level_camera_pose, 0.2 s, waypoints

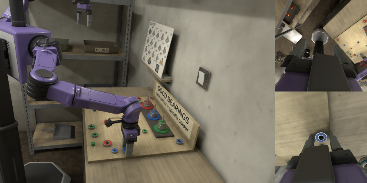R 16 591 707, 0 100 0, 27 0 -96, 52. L -348 165 1439, 0 100 0, 78 0 -63, 94. Base. Camera 1481, 4 40 91, 99 -11 0
R504648427500600500527500404052 L413541610500600500578500437094 B500500500

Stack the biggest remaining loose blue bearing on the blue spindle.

R504648427500600500527500404028
